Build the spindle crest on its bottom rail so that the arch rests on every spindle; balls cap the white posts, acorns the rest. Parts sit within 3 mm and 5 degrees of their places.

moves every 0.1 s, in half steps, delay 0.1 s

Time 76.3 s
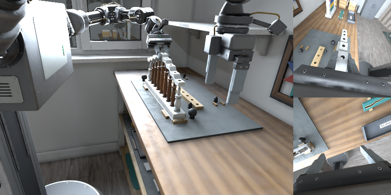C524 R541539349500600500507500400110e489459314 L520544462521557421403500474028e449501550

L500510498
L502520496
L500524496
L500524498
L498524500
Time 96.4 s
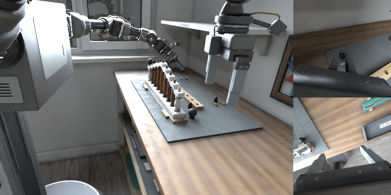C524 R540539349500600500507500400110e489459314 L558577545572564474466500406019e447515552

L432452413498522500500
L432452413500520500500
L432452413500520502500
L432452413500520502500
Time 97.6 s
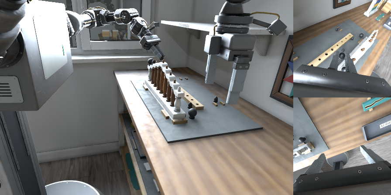C524 R541539349500600500507500400110e489459314 L517549492556564448432501427019e423507559

L477504471498508502500
L491504489
hold
hold
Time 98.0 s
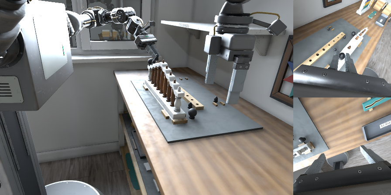C524 R541539349500600500507500400110e489459314 L514550488554564445429500430019e423508559

L502508498
L502518496
L502524498
L500522500
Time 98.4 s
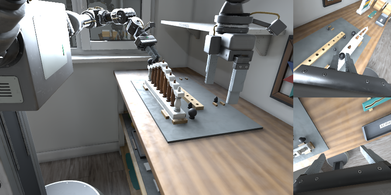C524 R541539349500600500507500400110e489459314 L514552488554564445429500430019e424508559

L500514500
hold
hold
hold
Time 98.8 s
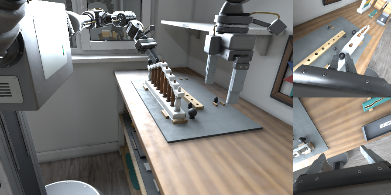C524 R541539349500600500507500400110e489459314 L514554488554564445429500429019e424509559

L500500500500500500510
hold
hold
hold
L500494502
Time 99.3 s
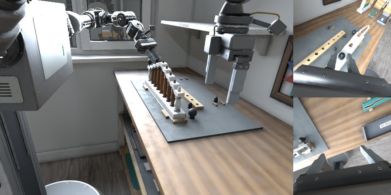C524 R541539349500600500507500400110e489459314 L514554488554564445429500429029e424509559

L494470515502500500500
L490446535504500502500
L496460568509500509500
L506486599514500514500
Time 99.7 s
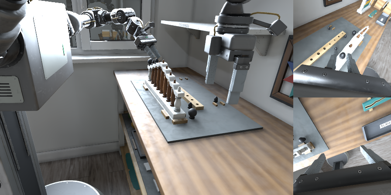C524 R541539349500600500507500400110e489459314 L513547493553565446429500430029e421507560

L512508614516500516500
L514516617516500516503e515480494
L512524614518500518500
L511534608520500519500
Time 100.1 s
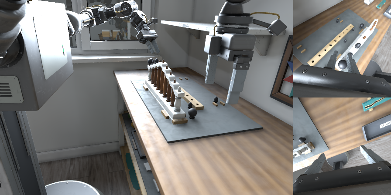C524 R541539349500600500507500400110e489459314 L515549519544578455429500430032e423504559

L508564586522500521500
L505594561524500521500
L500612534522500519500
L498614516520498517500
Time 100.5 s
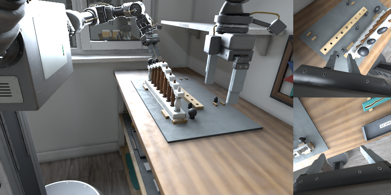C524 R541539349500600500507500400110e489459314 L516563532533588465429499430032e432504557

L495604505516498514500e533516490
L496580502513500512500e529512491
L498548502e519504492
L500518500504500502500e506502499
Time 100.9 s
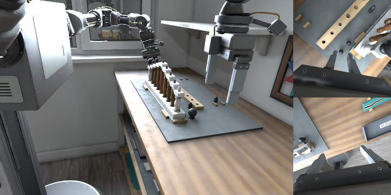C524 R541539349500600500507500400110e489459314 L515583533524594475429500430032e438507555

hold
hold
L500522498
L505542495
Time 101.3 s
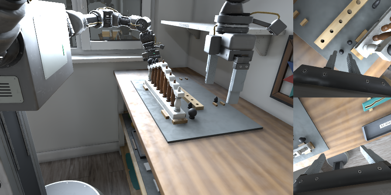C524 R540539349500600500507500400110e489459314 L515584533524594476429500430032e438507555

L507554493
L507548493
L505530495
L502510498
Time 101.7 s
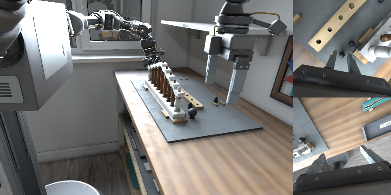C524 R541539349500600500507500400110e489459314 L516594532524594476429500430032e441511554

L500500500
L498500500500500500468
hold
hold
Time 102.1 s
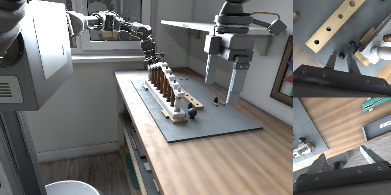C524 R541539349500600500507500400110e489459314 L516595532524594476429500430021e441511554

L500498500
hold
hold
L500494500
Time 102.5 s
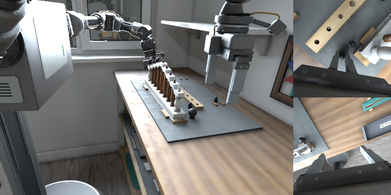C524 R541539349500600500507500400110e489459314 L516594532524594476429500430019e441511554

L500466500
L500432500500502500500
L498406498500510500500
L499396490500520500500e503450494
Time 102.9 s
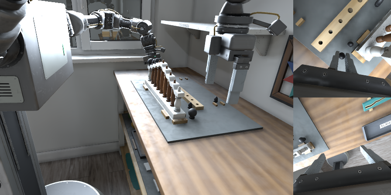C524 R541539349500600500507500400110e489459314 L516583532524594475427500431019e440507555

L504402468500528500500
L511414443500532500500
L516430421500532502500e544452471
L519442410500530502500e548450466
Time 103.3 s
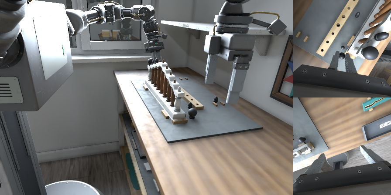C524 R541539349500600500507500400110e489459314 L519563519517594470413500450019e445497551

L520450404500528500500e547446461
L518450403500528500500e545446457
L516450403500530500500e546450453
L517450405500530500500
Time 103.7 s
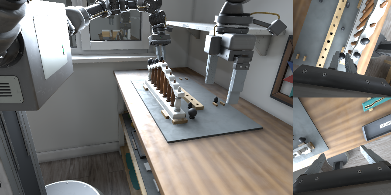C524 R541539349500600500507500400110e489459314 L523553499511594468405500470019e455486542

L518450403500530500500
L511452407498530500500
L488460414498532500500e525462459
L464472429500530500500e503462476
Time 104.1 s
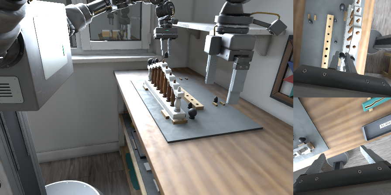C524 R541539349500600500507500400110e489459314 L523544481503594466400500491019e464478532

L453498454500522500500e492482497
L456520477498514500500e488504513
L474522495e492512515
L492510501500502500500
